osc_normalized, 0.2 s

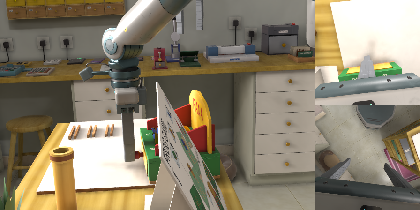R 600 -36 249, 0 0 -100, 0 100 0, 128. L 341 674 35, 0 0 -100, 66 -75 0, 0. Base. Camera -269 1406 406, 56 -78 -26, -82 -57 -4

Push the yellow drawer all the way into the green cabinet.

[0.000, 0.000, 0.000, 0.000, 0.000, 0.000, -1.00, -0.005, -0.004, 0.000, 0.000, 0.000, 0.000, 1.00, 0.000, 0.000, 0.000]
